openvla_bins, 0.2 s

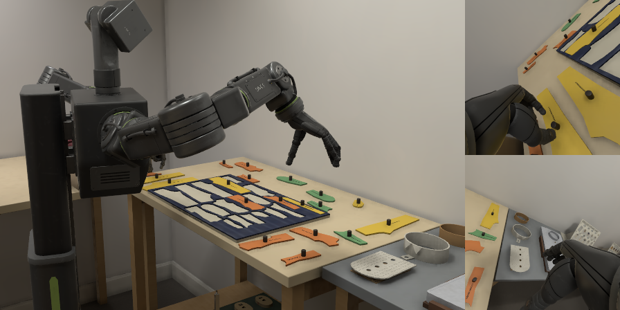R 176 14 1231, 0 97 24, 100 0 1, 81, tips 13 -10 103, 18 89 104, 3 90 105, -11 90 102, -24 88 86. L -280 44 2047, 1 97 24, -80 15 -59, 16, tips 12 -19 105, 13 -59 105, 5 -36 62, -8 -34 55, -18 -33 50. Base. Camera 1432, 0 -97 -24

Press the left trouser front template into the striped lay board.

128 128 128 128 128 128 255 128 128 128 128 128 128 128 128 128 128 128 128 128 128 128 128 129 128 128 127 129 50 128 128 128 128 128 128 128 128 128 128 128 128 128 128 128 128 128 128
